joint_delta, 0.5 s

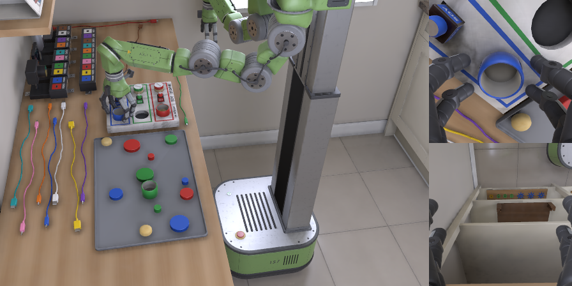R joints 73 -30 76 64 126 141 -37, 188 -543 -4, 0 0 -100, 0 100 0, 126, tips 18 -74 147, 18 74 147, -18 74 147, -18 -74 147. L joints -17 27 62 8 41 -119 13, 610 36 49, -1 0 -100, -72 70 1, 62, tips 19 38 146, 18 -39 146, -18 -39 146, -18 38 146. Torso joints 713. Base. Camera 551 1483 1157, -15 -74 -66, -98 17 3

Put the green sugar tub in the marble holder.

R500499501501500500500500 L557417641485538435524500t500500500i500500501m500499500r500501500 B500500500
